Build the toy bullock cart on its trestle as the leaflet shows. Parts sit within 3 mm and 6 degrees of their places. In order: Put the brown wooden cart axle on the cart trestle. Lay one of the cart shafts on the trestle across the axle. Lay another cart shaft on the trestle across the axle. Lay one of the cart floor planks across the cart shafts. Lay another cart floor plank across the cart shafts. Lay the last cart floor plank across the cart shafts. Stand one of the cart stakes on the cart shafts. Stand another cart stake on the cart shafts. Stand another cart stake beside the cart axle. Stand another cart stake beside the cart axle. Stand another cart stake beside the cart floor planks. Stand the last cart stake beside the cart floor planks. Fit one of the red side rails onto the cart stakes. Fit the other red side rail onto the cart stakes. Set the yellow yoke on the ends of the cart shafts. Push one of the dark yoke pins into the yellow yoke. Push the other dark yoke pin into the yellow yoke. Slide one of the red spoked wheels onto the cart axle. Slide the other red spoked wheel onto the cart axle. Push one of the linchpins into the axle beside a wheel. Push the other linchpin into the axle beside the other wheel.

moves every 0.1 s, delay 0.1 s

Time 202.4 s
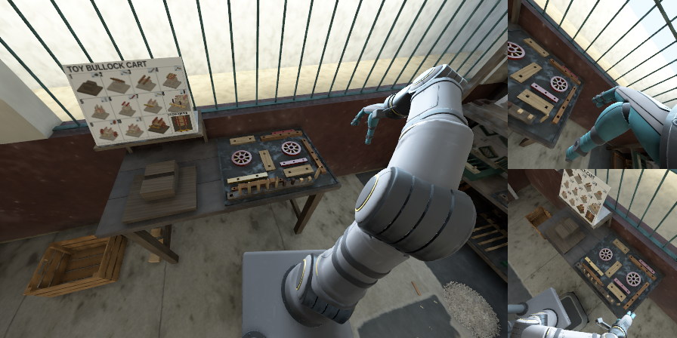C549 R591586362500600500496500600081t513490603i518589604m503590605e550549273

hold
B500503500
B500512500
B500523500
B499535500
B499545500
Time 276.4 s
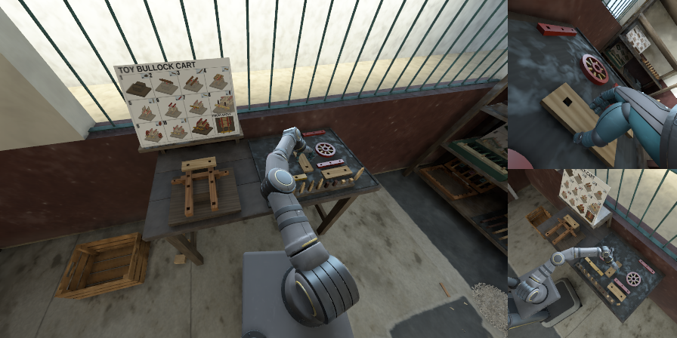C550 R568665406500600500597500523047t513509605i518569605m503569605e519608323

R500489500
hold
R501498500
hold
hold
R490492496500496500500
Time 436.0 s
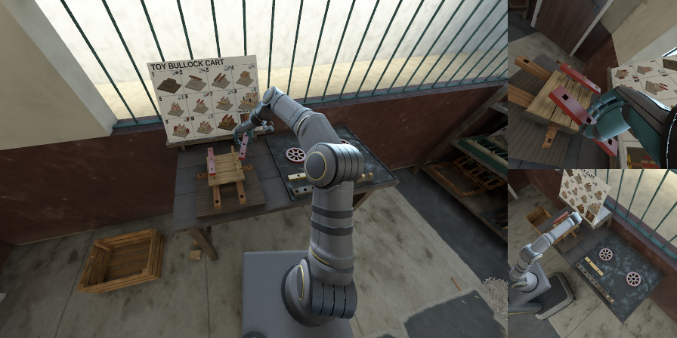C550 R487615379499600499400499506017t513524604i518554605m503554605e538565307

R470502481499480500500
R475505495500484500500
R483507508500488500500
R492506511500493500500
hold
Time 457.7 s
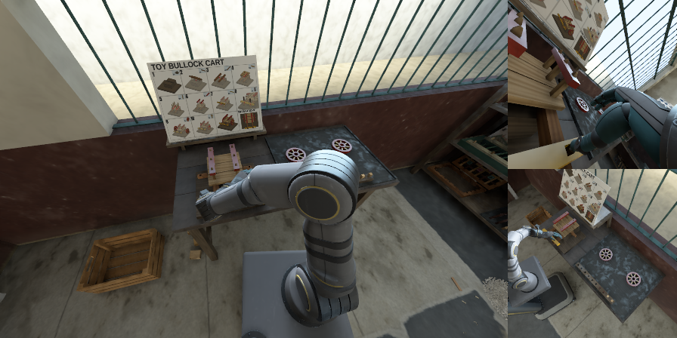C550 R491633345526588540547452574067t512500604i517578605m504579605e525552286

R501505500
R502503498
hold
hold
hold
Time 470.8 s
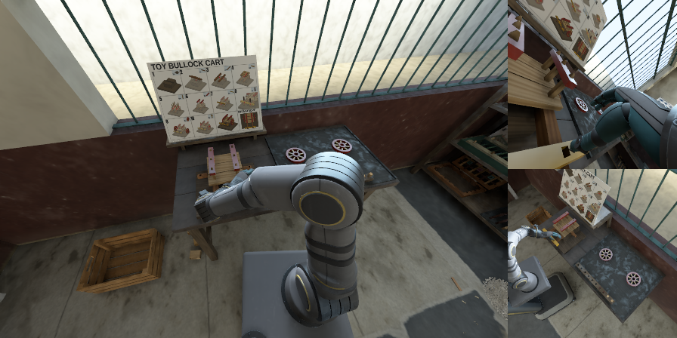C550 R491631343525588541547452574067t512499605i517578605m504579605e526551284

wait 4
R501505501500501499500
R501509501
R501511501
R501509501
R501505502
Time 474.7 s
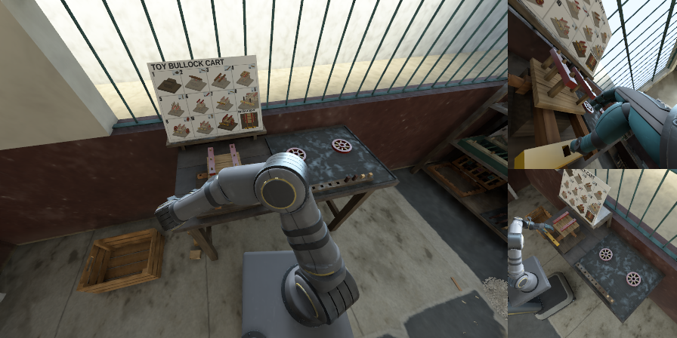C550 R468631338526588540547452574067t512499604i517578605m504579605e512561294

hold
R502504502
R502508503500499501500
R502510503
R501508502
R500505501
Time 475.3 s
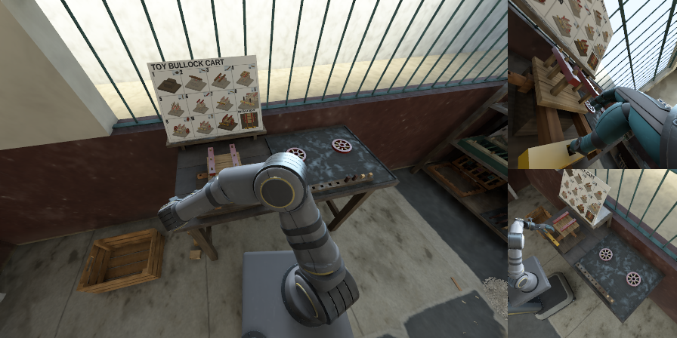C550 R468634338526588541547452574067t512499604i517578605m504579605e512562295

R499502501
R499500501
Rt501500501
hold
R501499500
R501494500
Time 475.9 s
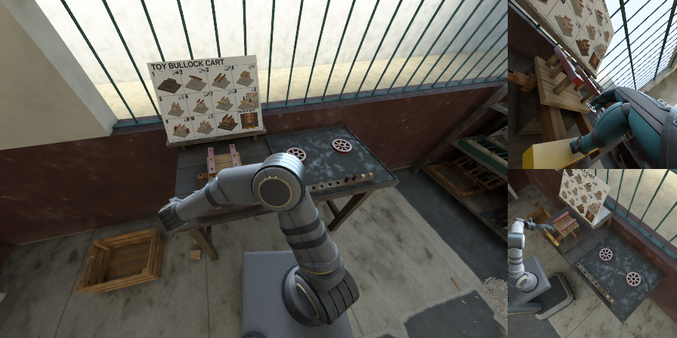C550 R468635339525588541547452574067t512499605i517578605m504579605e511563296

R501488500t501500500
R501486501
R501487501
R501492501
hold
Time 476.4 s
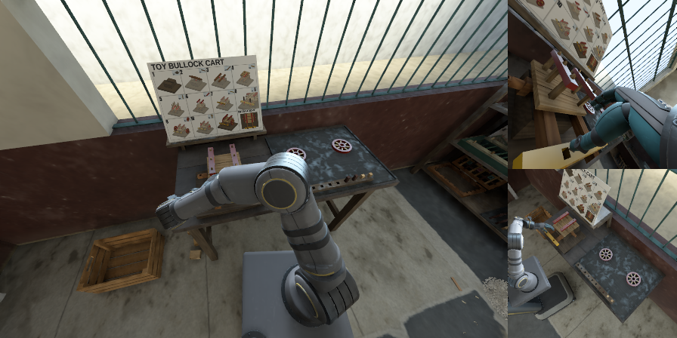C550 R468631339525588541547452574067t513500605i517578605m504579605e512561294

hold
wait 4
R510496502
R520493504
R534494507e523485490
R542498508500501500500
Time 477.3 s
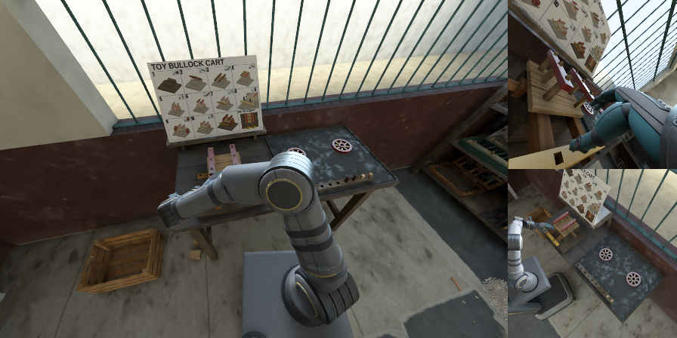C550 R469629339525588541547452574067t513500605i517578605m504579605e515559292

R544501509
R542502508
R533505507
R523508505
R512507503
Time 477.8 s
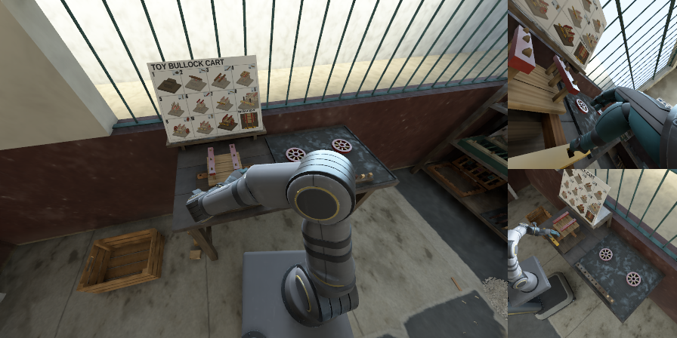C550 R487629343526588541547452574067t513500605i517578605m504579605e525552285

hold
hold
hold
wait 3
R502505501500500499500
R502509501
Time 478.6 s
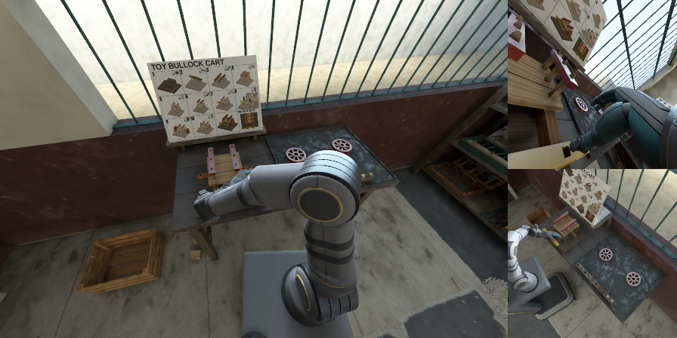C550 R491631343526588541548452574067t513500605i517578605m504579605e525552285

R502511501
R501509501
R502506501
R503502502
hold
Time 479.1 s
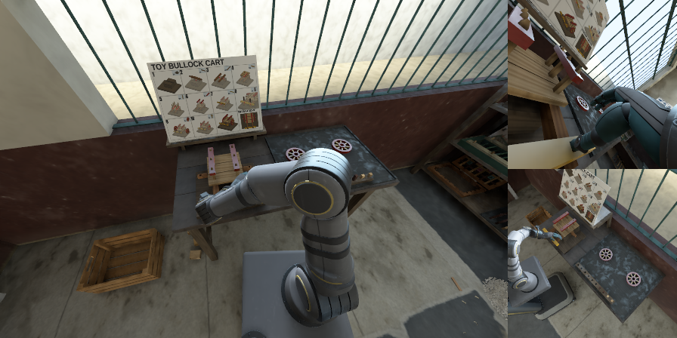C550 R491635344527587541547451574066t513500605i517578605m504579605e524554288

Rt499499499
hold
hold
R501494500
R501489500
R501486500
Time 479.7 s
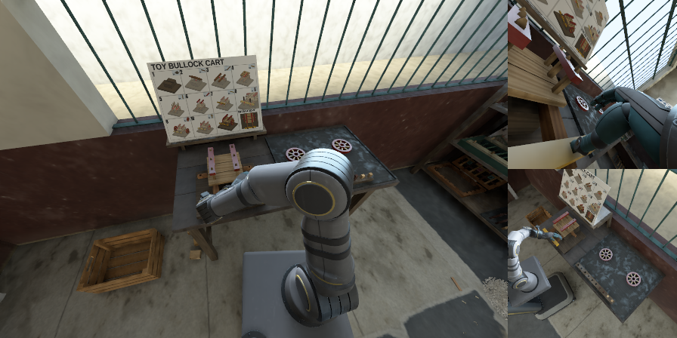C550 R492635344527587541547452574067t513499604i517578605m504579605e524553288

R501488501
R500492501t500501500
hold
R501498500
Rt500501501
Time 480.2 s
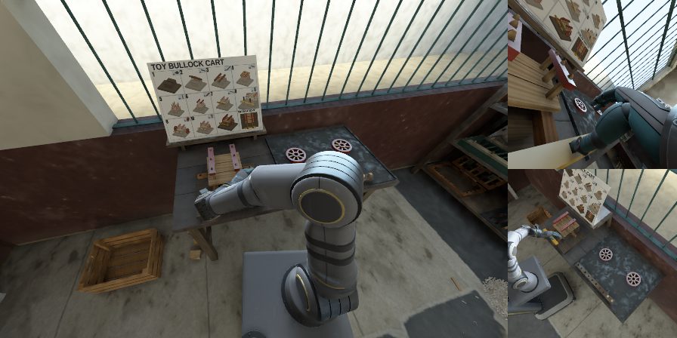C550 R492630344527587541547451574067t513500604i517578605m504579605e526552284

hold
hold
hold
hold
hold
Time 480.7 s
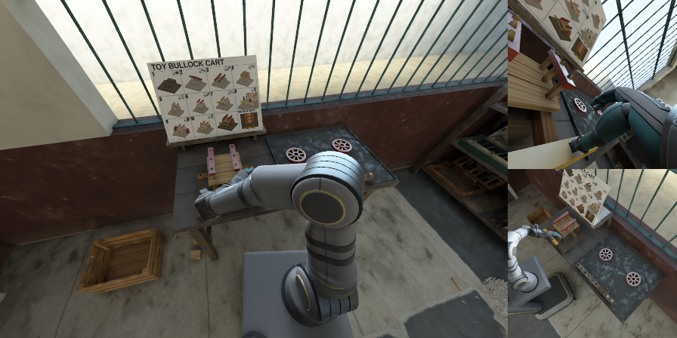C550 R492630344527587541547451574066t513500605i517578605m504579605e526551284

R500499502
R499498504t500499500
R499501504499500501500
R499504503
R500505501
hold
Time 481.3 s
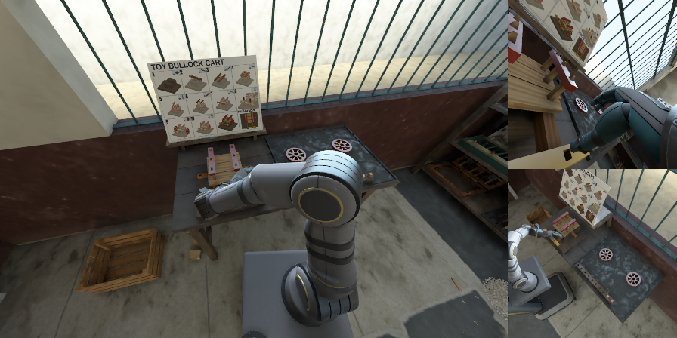C550 R491631345526588540547452574067t512499605i517578605m504579605e526552285

hold
hold
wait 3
R504504500
R507508499501499500500
R507510500
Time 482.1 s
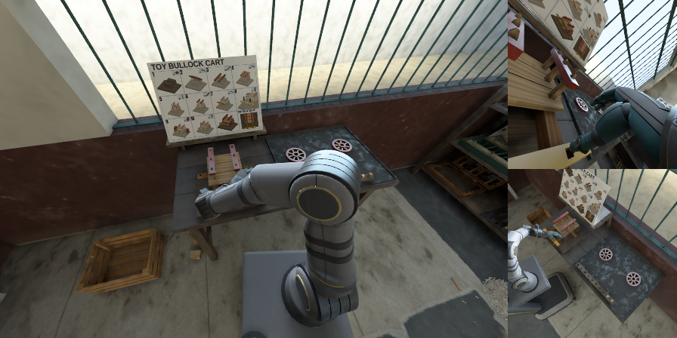C550 R491632345526588540547452574067t512499605i517578605m504579605e525552286

R504508500
R500505500
R498502499
R498500499t500500499
hold
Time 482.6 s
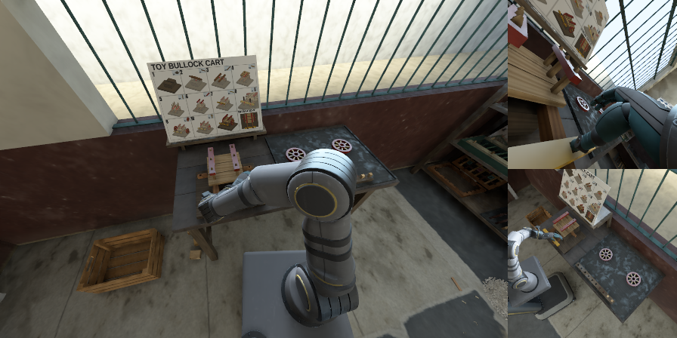C550 R492635344526588541547452574066t512500605i517578605m504579605e525553287

hold
hold
R501494501t500499500
R501489500
R501486500
R501487500
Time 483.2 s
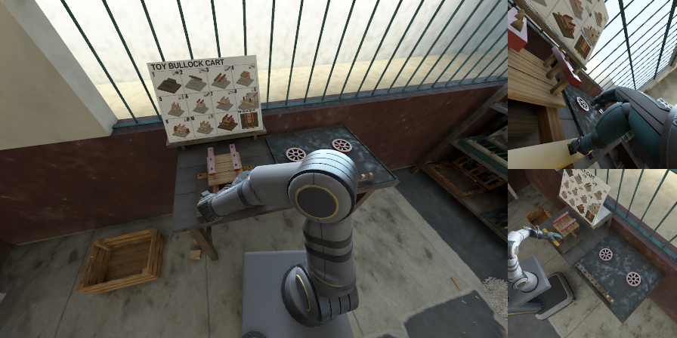C550 R492633344526588541547452574067t512500604i517578605m504579605e525552286

hold
R501496501
hold
hold
hold
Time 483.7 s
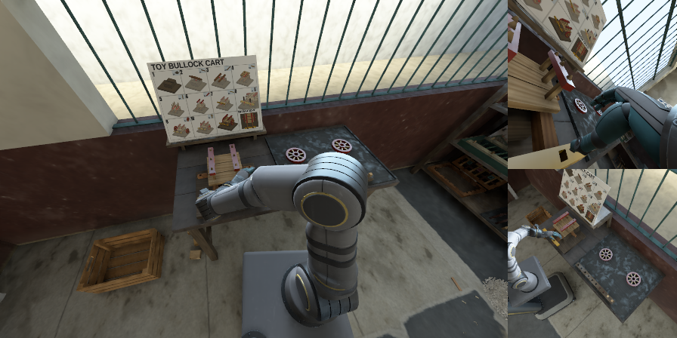C550 R492630344526588541547452574067t512499604i517579605m504579605e526551283

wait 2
Ri500501500m500499500
Rt500498500i499504500m500488498
Rt500494500i497507500m500468484
Rt500492500i496508500m501461469
Rt501492499i497504500m502471463
Ri498503499m501486474
hold
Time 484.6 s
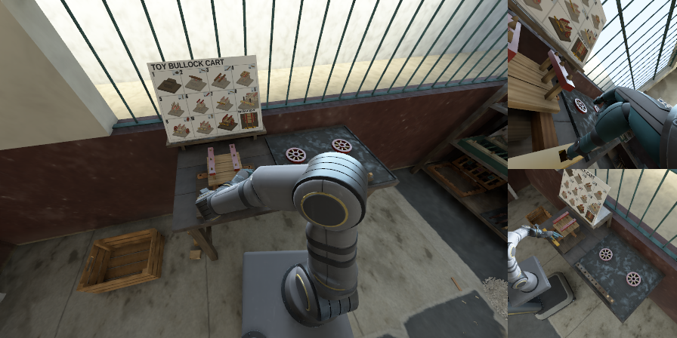C550 R492630344526588541547452574060t513491604i514587605m505539572e526551283

Rt500499500m500498494
Rm500500496
R502492500498500500500t500505501i500494501
R505479499496501499500t500511501i500489501
R511472498491502499500t500511501i500488500
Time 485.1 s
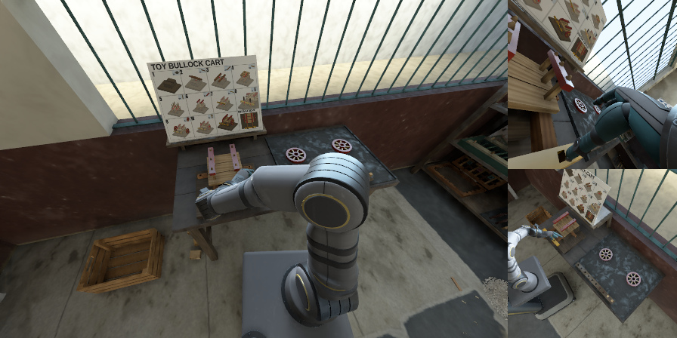C550 R492629344526588540547452574059t513490603i513586605m505537563e526551282

R518476496485502498500t500513500
R524487495480502498500t500512500i500493499
R526497494478503498500t500513500i500490500
R526505494477503498500t500506500i500494500
R526509495477503498500t500504500i500495500
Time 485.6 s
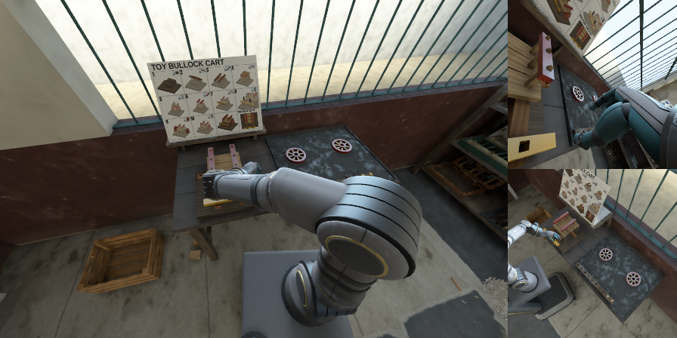C550 R501622341530594515548471583030t513510604i513568605m505537563e531547269

R527511495476503499500t500503500i500497500
R527511495476502500500
R527511495477501501500t500499500i500499500
R527510496478500503500t500504499i500494499m500500499
R525510497478499506500t500501500i500499500m501500500
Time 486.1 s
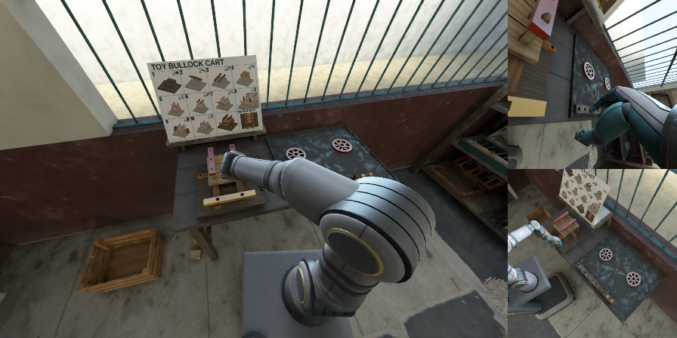C550 R513627337530593480551502586025t513513604i513564605m505537563e532547268

R524509497479498509500t500505500i500496500m500500499
R523508498480496511500t500500501i500502500m500500501
R523507499481496512500
R524507501482495514500
R525507503483494515500t500499500
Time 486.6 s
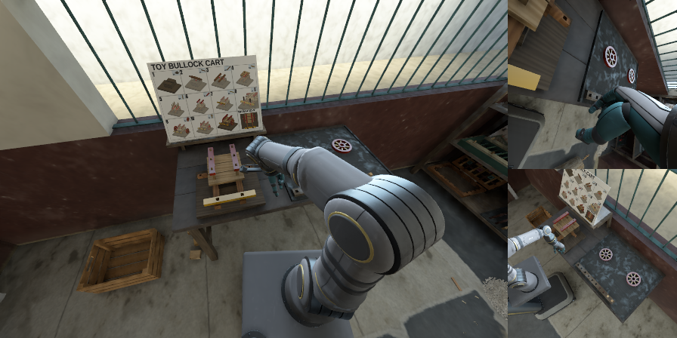C550 R523631335519586452544536582022t513515605i513563605m505537563e534547270

R527506506486493517500
R528506509489492518500m500500499
R530505513493492520500
R532505517497491521500
R535504520501491521500
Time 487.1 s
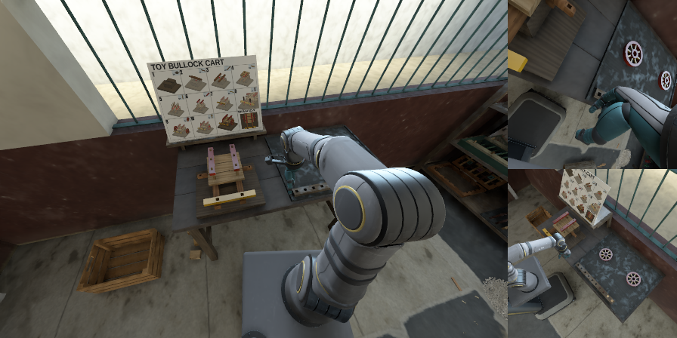C550 R534633338502578438521560577023t513514605i513563605m505537562e538548275

R540504523504491520500
R545504526508491518500e527508516
R550505528512491515500
R555505530516491512500
R557504529519492509500
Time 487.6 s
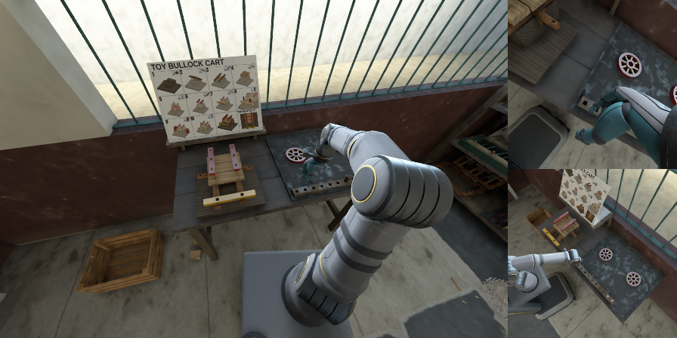C550 R553635350488583445493554584023t513514605i513563605m505537562e548551282

R560504528520492506500
R561504525520493503500
R562504522519494499500
R562504519519496496500
R563504517519497493500
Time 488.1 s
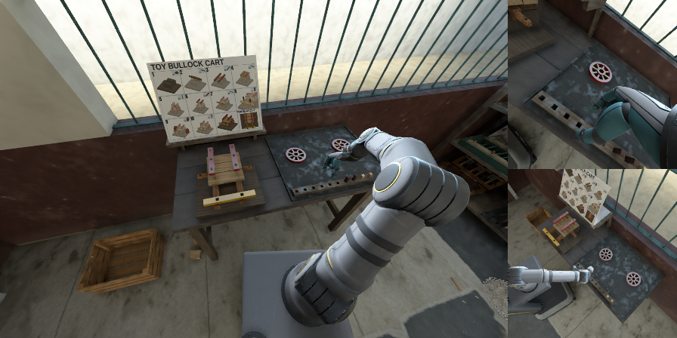C550 R577637361486594468480529594023t513514605i513563605m505537562e562556286

R563505516519497492500
R558512515517498492500
R550523513515498493500
R536532509511499495500
R521534506507499496500
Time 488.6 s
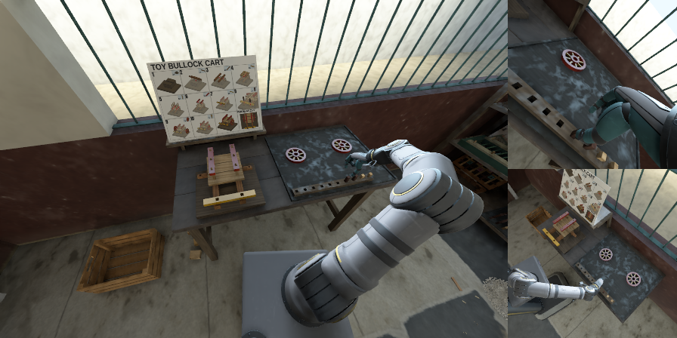C550 R606643370498600496478504597023t513514605i513563605m505537562e575564287

R508527503
hold
hold
hold
hold
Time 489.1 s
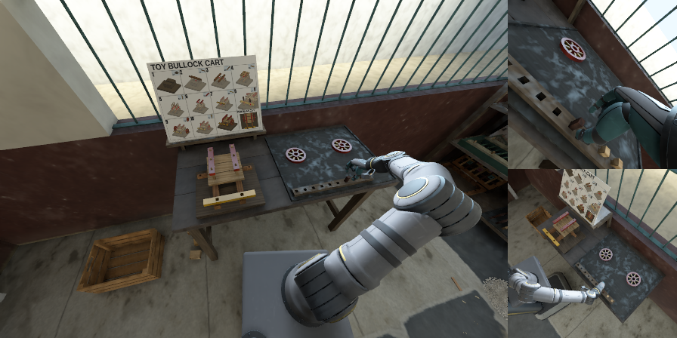C550 R610652371500600500477500597023t513514605i513563605m505537562e581570288

hold
hold
R500500500
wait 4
R499500500
hold
hold
hold
R499506501t500504500i500499501
R499512501500499501500t500506500i500496501
R499515501
R500513500t500506500i500494500
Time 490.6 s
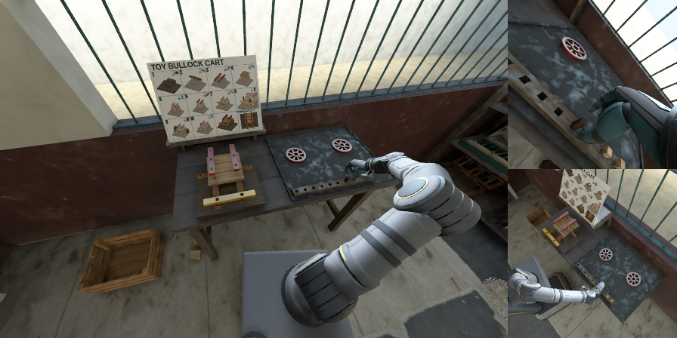C550 R609654371500600500477500597020t513517605i513563606m505537562e581571288

Rt500506500i500493500
R500503500i500493500
Rt500505500i500494500
Rt500505500i500493500
Rt499506500i500493500
